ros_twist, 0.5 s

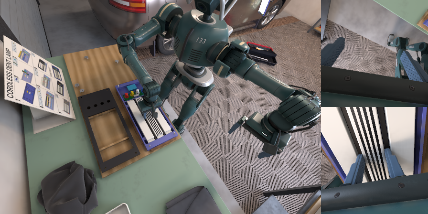R 440 75 872, 0 0 -100, 97 -26 0, 39. L 352 479 1101, 0 0 -100, 0 -100 0, 110. Base. Camera 748 365 1564, -47 -34 -82, -71 69 12

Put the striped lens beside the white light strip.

right_twist: {linear: {x: 0.000, y: 0.000, z: 0.000}, angular: {x: 0.00, y: 0.00, z: 0.00}}
right_gripper: {position: 0.049}
left_twist: {linear: {x: 0.000, y: 0.000, z: 0.000}, angular: {x: 0.00, y: 0.00, z: 0.00}}
left_gripper: {position: 0.110}
cmd_vel: {linear: {x: 0.000, y: 0.000}, angular: {z: 0.000}}
